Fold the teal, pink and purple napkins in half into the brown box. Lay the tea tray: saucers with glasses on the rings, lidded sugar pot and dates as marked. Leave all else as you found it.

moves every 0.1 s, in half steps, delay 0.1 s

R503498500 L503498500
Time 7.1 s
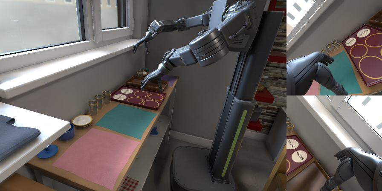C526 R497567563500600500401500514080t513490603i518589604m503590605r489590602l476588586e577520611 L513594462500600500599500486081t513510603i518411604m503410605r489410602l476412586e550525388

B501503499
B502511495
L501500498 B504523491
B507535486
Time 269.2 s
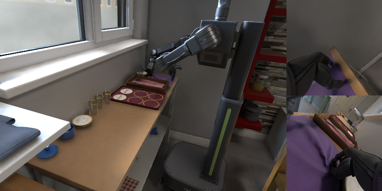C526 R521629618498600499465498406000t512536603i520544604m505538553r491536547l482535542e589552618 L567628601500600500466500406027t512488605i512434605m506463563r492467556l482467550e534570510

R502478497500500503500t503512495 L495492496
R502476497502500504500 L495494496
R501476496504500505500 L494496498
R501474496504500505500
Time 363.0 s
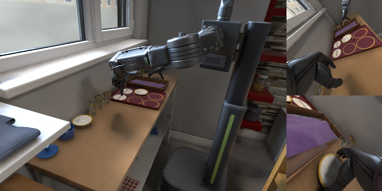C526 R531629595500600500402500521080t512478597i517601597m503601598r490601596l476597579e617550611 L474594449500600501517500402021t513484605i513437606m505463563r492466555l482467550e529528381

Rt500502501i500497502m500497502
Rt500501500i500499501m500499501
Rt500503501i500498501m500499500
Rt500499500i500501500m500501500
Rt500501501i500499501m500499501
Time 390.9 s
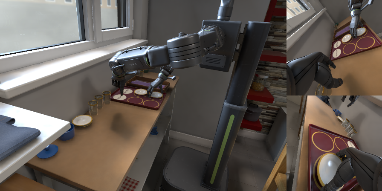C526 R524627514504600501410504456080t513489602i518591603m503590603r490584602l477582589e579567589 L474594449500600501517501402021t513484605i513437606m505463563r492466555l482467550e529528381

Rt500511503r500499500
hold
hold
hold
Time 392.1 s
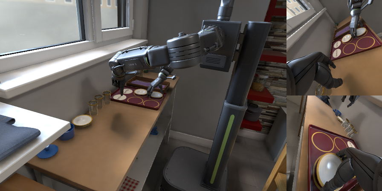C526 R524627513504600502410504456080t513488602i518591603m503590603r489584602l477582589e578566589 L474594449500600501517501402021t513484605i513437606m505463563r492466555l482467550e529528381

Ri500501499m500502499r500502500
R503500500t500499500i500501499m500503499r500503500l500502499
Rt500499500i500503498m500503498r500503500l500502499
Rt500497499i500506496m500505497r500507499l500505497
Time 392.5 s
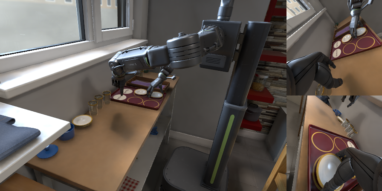C526 R524627513504600501410504456080t512484601i518592603m503593602r489587602l477584588e578566589 L474594449500600501517501402021t513484605i513437606m505463563r492466555l482467550e529528381

Rt500495497i500507495m500504498r500508497l500506496
Rt500497498i500507494m500502500
Rt500500499i500503497l499506496
Rt500502501i500498500m500498502
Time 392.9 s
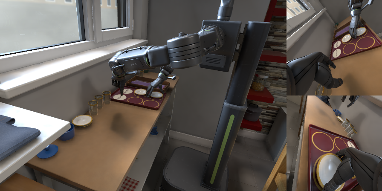C526 R524627513504600501410504456080t512482600i518598599m503596601r489595599l476592583e578567589 L474594449500600501517501402021t513484605i513437606m505463563r492466555l482467550e529528381

Rt500503500i500496502
Rt500499499i500499500m500502499r500503498l500503498
hold
Ri500503499r500503498
hold
Ri500501500
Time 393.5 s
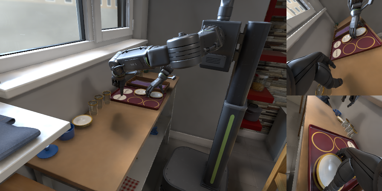C526 R524627513504600501410504456080t512481599i518598599m503598600r489599597l476595580e578567589 L474594449500600501517501402021t513484605i513437606m505463563r492466555l482467550e529528381

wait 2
R503496502
R503494502500500503500
R503484502
R503476502499500504500
R503466502499502504500
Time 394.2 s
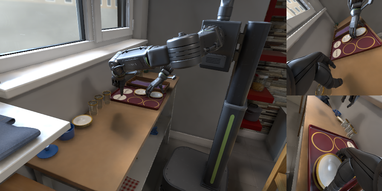C526 R524626514503600502410503456080t512481599i518598599m503598600r489599597l476595580e579566589 L474594449500600501517501402021t513484605i513437606m505463563r492466555l482467550e529528381

R502460507498504506500i500499500r500499501
R499454517498508503500
R494452534498512503500t500502501i500498501m500498501r500498501l500498501
R489450557499518502500t500505502m500499500
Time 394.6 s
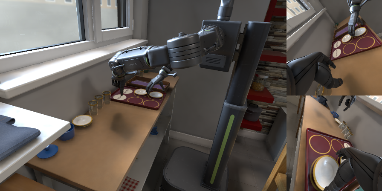C526 R524619516500600500409501459080t512481599i518597599m503598601r489597598l476595581e580564592 L474594449500600501517501402021t513484605i513437606m505463563r492466555l482467550e529528381

R484450576499524502500t500502501m500498501r500498501
R479452592499526502500i500501500m500500501l500499501e531458545
R476460603500528500500t500504502i500498501m500499501r500498502l500498502e534458544
R472468610502528501500t500501501i500498501e537458544
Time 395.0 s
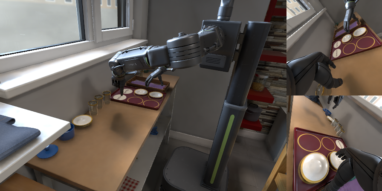C526 R521612528500600500404500471080t512484601i518596600m503597602r489595599l476593582e585558598 L474594449500600501517501402021t513484605i513437606m505463563r492466555l482467550e529528381

R473476613500528500500t500503501i500497501m500498500r500498501l500498502
R472480618502526501500t500501500i500499501m500498501r500498501
R472484618500526500500t500502500m500499500r500498501l500498501
R472486618500526500500t500506502i500498501m500499501
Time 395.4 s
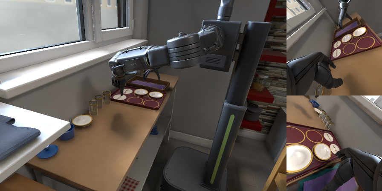C526 R516608546500600500401500485080t512487601i518594602m503594602r489593601l476590584e591553604 L474594449500600501517501402021t513484605i513437606m505463563r492466555l482467550e529528381

R471486619500526500500t500501501i500496502m500496502r500498501l500499501
R472488618502524501500i500498501m500500501
R472488618502524501500t501497500i500499501m500499501r500498501l500499501
R472486618502524501500t501500500l500498501e519474515
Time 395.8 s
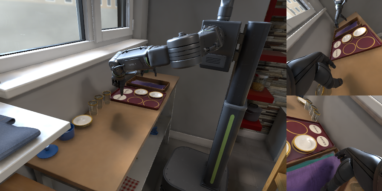C526 R512607561500600500400500497080t512489603i518591603m503593604r489591602l476590585e596550607 L474594449500600501517501402021t513484605i513437606m505463563r492466555l482467550e529528381

R470486616500526500500t500506502i500496502m500497501r500498500e513474513
R470488616500524500500t500502501i500498501m500499501r500499500
R470490611500524500500t500501501i500498501m500497501r500499500l500499501
R470494603502522501500l501498501
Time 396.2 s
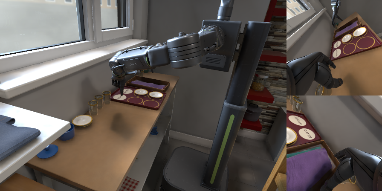C526 R507605579500600500400500510080t513491604i518589604m503591605r489589602l476588586e597546609 L474594449500600501517501402021t513484605i513437606m505463563r492466555l482467550e529528381

R469498592502520501500l501499501
R467502581502516501500m500499500l500501500
R468506574502514501500
R470508565502512501500
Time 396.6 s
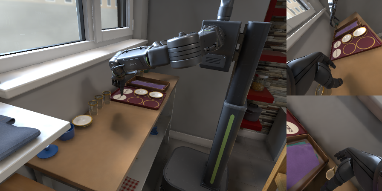C526 R502605593500600500402500520080t513490603i518589604m503589605r489589602l477587586e596546609 L474594449500600501517501402021t513484605i513437606m505463563r492466555l482467550e529528381

R473508555502510501500
R480506542
R485502529
R492500517499504502500
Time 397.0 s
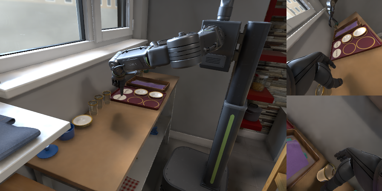C526 R497607602500600500403500525080t513490603i518589604m503589605r489589602l477586587e593546607 L474594449500600501517501402021t513484605i513437606m505463563r492466555l482467550e529528380

hold
hold
R502500501500500500500
hold
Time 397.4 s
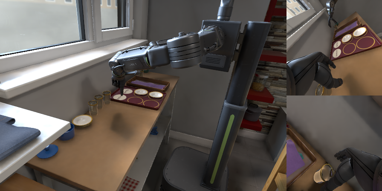C526 R496607603500600500403500526080t513490603i518589604m503589605r489589602l477586587e593546607 L474594449500600501517501402021t513484605i513437606m505463563r492466555l482467550e529528380

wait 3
Rr500499500
Ri501500500r500482501l500494503
Rt500499500i502500500m501500500r501455488l502471504
Ri502501500m502501500r502450466l506450487
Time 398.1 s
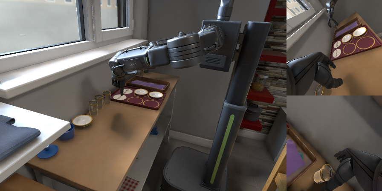C526 R496607603500600500403500526080t513490603i519588605m504589605r490567602l477576591e592546607 L474594449500600501517501402021t513484605i513437606m505463563r492466555l482467550e529528380

Rr502467455l506455464
Rl504479461
hold
Rr500500496l500501494
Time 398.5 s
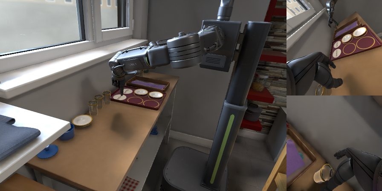C526 R496607603500600500403500526080t513489603i520589604m505590605r492534557l482533552e592546607 L474594449500600501517501402021t513484605i513437606m505463563r492466555l482467550e529528380

Rt500501500i500499500m500499500l500500497
R504502501t500506502i500497501m500496501r500500498
R504506501t500502500i500497501m500497500r500500499
R506512502t500502501
R505516504t500502500i500497500m500498500
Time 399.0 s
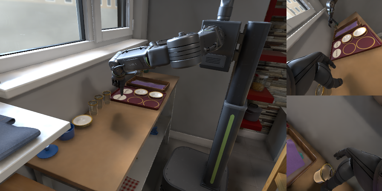C526 R497607603500600500403500526080t513493604i520587605m505587605r492534555l482533550e593547607 L474594449500600501517501402021t513484605i513437606m505463563r492466555l482467550e529528380

R508520503t500505501i500498500
R506522502t500509502i500497501m500496501r500500499l500501499
R506524502t500501500i500499500m500500499r500500501l500501500e495504496
R504524501t500503501i500497501m500498500r500500499
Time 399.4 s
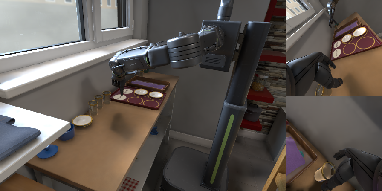C526 R497611604500600500403500526071t513499606i520583606m505584606r492534555l482533549e593548607 L474594449500600501517501402021t513484605i513437606m505463563r492466555l482467550e529528380

R504526501t500498499i500500499r500500501l500500501
R503526500t500501499i500497499m500495500
R503522500
R503518500t499502500i500499500
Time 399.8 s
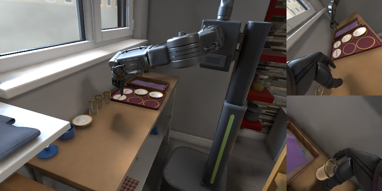C526 R497615604500600500403500526068t513499605i520580605m505580605r492534556l482533550e592549606 L474594449500600501517501402021t513484605i513437606m505463563r492466555l482467550e529527381

Rt500509501i500495501m500495500r500500498l501500498
Rt499500500i500499500m500499500r500500499l501500500
Rt500498499m500501500r500500501
R502500501r500500501
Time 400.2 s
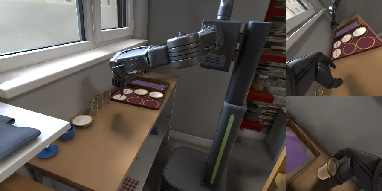C526 R498616604500600500403500526064t513502605i520578605m505578605r492534555l482533550e592550606 L474594449500600501517501402021t513484605i513437606m505463563r492466555l482467550e529527381

hold
Rt500499500
Rt500503500i500497500m500497500
Rt500506500m500498500
Rt500510501i500495501m500496500r500500498l500500498
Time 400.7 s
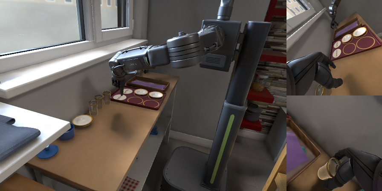C526 R497617604500600500403500526060t513504604i520576605m505577605r492534556l482533550e592550606 L474594449500600501517501402021t513484605i513437606m505463563r492466555l482467550e529527381

Rt500501500i500499500m500498500r499500500l500499500
Rt500501500i500497500m500498500r500500501
Rt500501500i501500500r500500501l500500501
Rt500507500i500498500m500497500r500500499l500501499
Rt500501500i500499500m500499500r500501500l500501500
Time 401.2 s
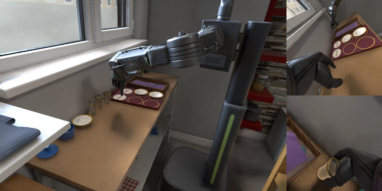C526 R497617604500600500403500526053t513508605i520574605m505574605r492534555l482533550e592550606 L474594449500600501517501402021t513484605i513437606m505463563r492466555l482467550e529527381

Rt500504500i500496500m500497500r500500499l500500499
Rt500501500i500498500r500500501l500500501
Rt500504500i500495500m500495500
Rt500504500i500495500m500495500
Ri500495500m500495500
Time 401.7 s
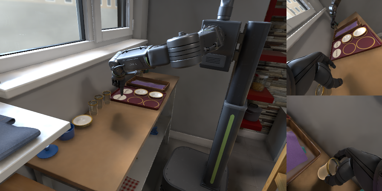C526 R497617604500600500403500526045t513512605i520569605m505570605r492534556l482533550e592550606 L474594449500600501517501402021t513484605i513437606m505463563r492466555l482467550e529527381

Rt500504500i500495500m500495500
Rt500499500i500495500m500495500
Ri500499500m501500500
Rt500506499i500499499m500499499r500500499l501500499
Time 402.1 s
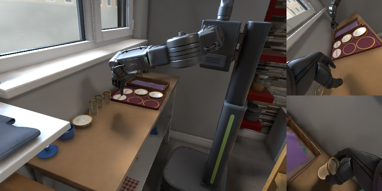C526 R497617604500600500403500526040t512511605i520564606m505565605r492534556l482533550e592550606 L474594449500600501517501402021t513484605i513437606m505463563r492466555l482467550e529527381

Rt501512498i500498499m500498499r500500497l501500498
Rm500496499
Rt501509499i499495500m500495499l500500498
Ri499494500m500494499r500500498l500500498
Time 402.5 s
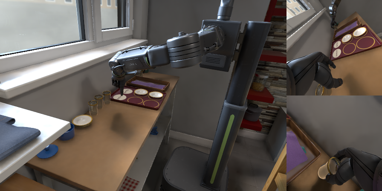C526 R497617604500600500403500526038t513515604i520565605m505566605r492534553l482533549e592550606 L474594449500600501517501402021t513484605i513437606m505463563r492466555l482467550e529527381

Rr500500498
Rm500495499r500500498l501500498
hold
Rt500509499r500500498l500500498
R503498500
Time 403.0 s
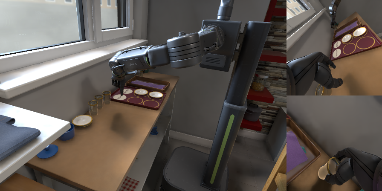C526 R497617604500600500403500526038t513514604i520564605m505565605r492533550l482533545e592550606 L474594449500600501517501402021t513484605i513437606m505463563r492466555l482467550e529527381

R503496500
R503492500i500496500r500501498l500501498
R503488500
R504484498502502501500
R504482498
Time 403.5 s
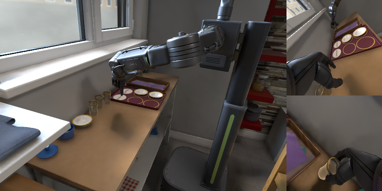C526 R497616604500600500403500526038t513514604i520564606m505565605r492534548l482534543e592549606 L474594449500600501517501402021t513484605i513437606m505463563r492466555l482467550e529527381

R504482498i499496499r500501499l500501499
R504484498
R504486501
hold
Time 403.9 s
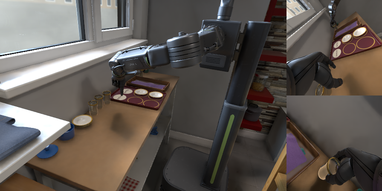C526 R498613604499600501404499527038t513514604i520564605m505565605r492535547l482535542e593549607 L474594449500600501517501402021t513484605i513437606m505463563r492466555l482467550e529527381

R503494500
hold
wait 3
R504494498
R504488498
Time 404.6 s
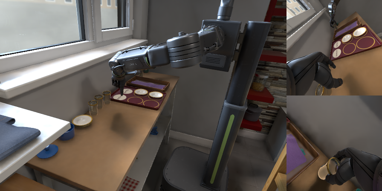C526 R498613604499600501404499527038t513514604i520564605m505565605r492535547l482535542e593548607 L474594449500600501517501402021t513484605i513437606m505463563r492466555l482467550e529527381

R508476496498500499500
R511466493
R513460487
R513456477498498499500
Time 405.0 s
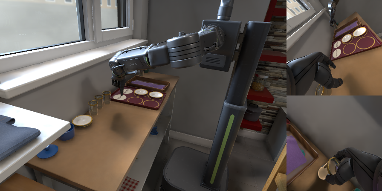C526 R499609603500600500404500527038t513514604i520564605m505565605r492535547l482535542e594547608 L474594449500600501517501402021t513484605i513437606m505463563r492466555l482467550e529527381

R511462463
R509468446500496500500
R507478432500496500500
R504486420500494500500e484498495
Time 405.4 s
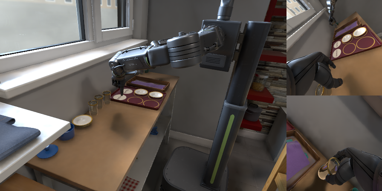C526 R500604597500600500403500525038t513514604i520564605m505565605r492535547l482535542e595545608 L474594449500600501517500402021t513484605i513437606m505463563r492466555l482467550e529527381

R505492412500494500500
R504494410500494500500
R506494408500494500500
R504494410500494500500
